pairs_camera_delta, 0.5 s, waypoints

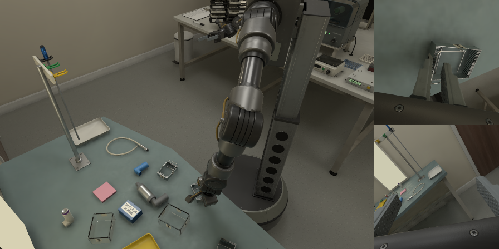R 112 -555 1727, -86 39 -32, -44 -27 86, 110. L 68 303 1123, -10 46 88, -28 -86 42, 14. Base. Camera 1726, -2 -75 -66

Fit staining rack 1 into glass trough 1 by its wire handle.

R: position x=+0 y=+0 z=+0 | L: position x=-7 y=-36 z=+0 rotation rx=-9.9 ry=+2.0 rz=-2.2 | base forward=+0 left=+0 turn_left=+0.0
